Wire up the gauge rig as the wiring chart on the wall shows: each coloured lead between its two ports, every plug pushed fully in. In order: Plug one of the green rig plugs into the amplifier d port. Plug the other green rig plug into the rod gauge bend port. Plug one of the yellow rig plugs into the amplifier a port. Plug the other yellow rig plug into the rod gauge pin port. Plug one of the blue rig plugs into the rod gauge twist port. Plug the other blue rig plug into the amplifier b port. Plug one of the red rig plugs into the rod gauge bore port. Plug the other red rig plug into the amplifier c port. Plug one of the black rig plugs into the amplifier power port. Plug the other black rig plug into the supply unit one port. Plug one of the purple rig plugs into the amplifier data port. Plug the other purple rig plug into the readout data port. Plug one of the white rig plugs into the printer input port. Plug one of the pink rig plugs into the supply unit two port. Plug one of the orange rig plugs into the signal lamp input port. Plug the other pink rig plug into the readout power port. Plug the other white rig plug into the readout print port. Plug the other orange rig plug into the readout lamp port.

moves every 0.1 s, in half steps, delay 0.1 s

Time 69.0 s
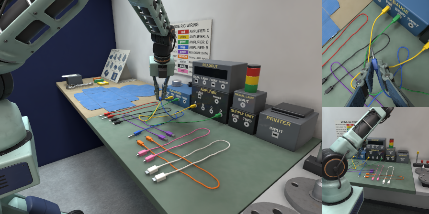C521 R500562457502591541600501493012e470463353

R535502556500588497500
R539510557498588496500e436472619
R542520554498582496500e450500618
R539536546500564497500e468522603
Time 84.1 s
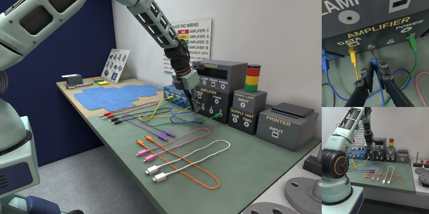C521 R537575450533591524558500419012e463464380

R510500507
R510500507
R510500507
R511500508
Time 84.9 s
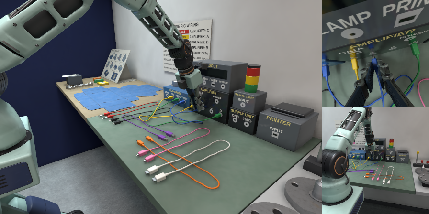C521 R540575452533591524559500419012e465468381

R517500514
R519500515
R520500517
R520500517
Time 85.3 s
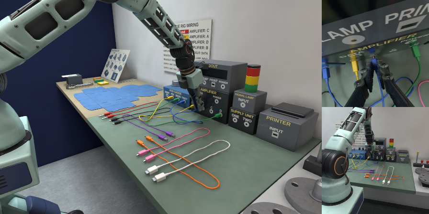C521 R542575453533591524558500419012e466469382

R520500517
R520500517
R523500516
R501502501501500499500
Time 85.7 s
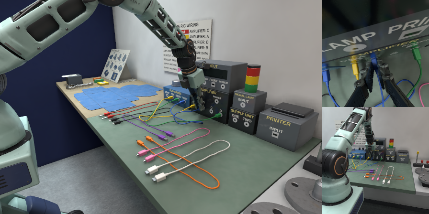C521 R543575454532592523558500419012e467471383

R501502501503500497500
hold
hold
hold
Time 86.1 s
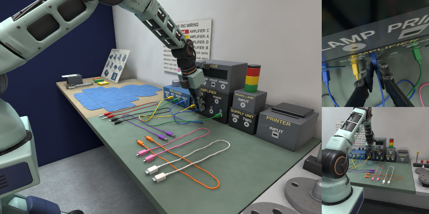C521 R543575454533591524558500419012e466470382

hold
R500498500503500497500
R497498500
hold
hold
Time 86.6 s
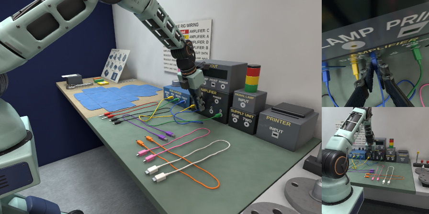C521 R543575454534591525558500419012e466469382

R497496500500500500516
hold
hold
hold
hold
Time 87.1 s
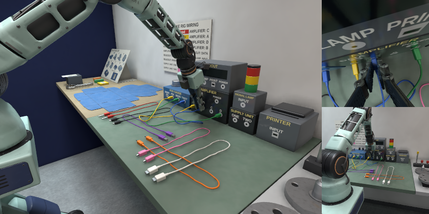C521 R543575454534591524558500419012e466469382

hold
R499498499
hold
hold
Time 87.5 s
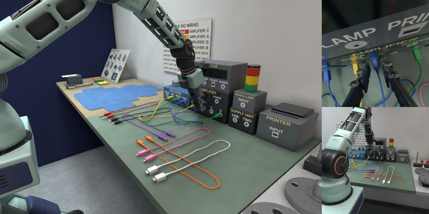C521 R543575454534591525558500419028e465469382

hold
R494494497
R486484492
R476474485
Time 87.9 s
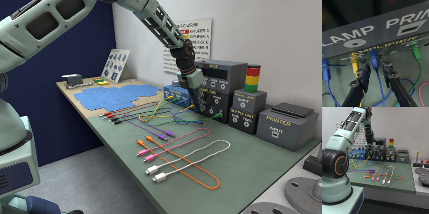C521 R542574453534591525558500419028e465468382

R467468479500498500500
R459466480500488500500
R447470486500472500500
R436478494500454500500
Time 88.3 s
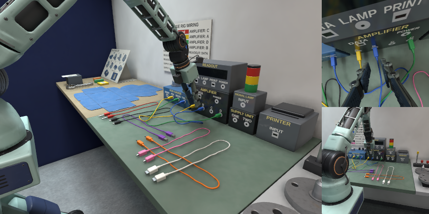C521 R532567449532591528566500425028e459458374

R429488504499440501500
R424492510500430503500
R421492513501424501500
R420492514501422501500
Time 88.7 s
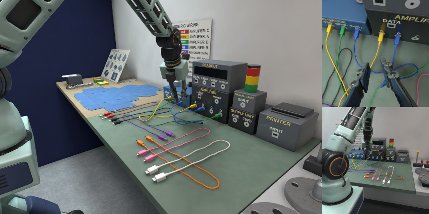C521 R516565451515591539594499465028e463457361

R415492516501420501500
R415492516501418501500
R413492516501416501500e546552475
R411492520503414503500e545556493
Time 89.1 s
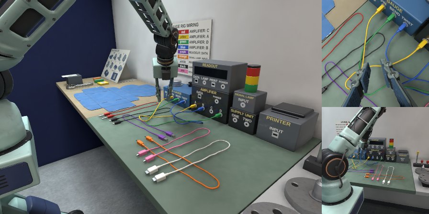C521 R497563454490591540597499525028e471464353

R411492520500414503500e539554515
R408492520501414501500e530550535
R408494520501414501500e522546549
R408494520501416501500e514542563
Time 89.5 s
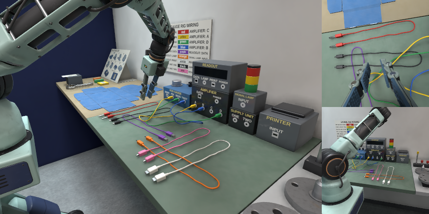C521 R478562458468591526562500578028e477475359

R406492523501416501500e506540578
R407494522500416500500e496536585
R404494522500416500500
R404504522500416500500
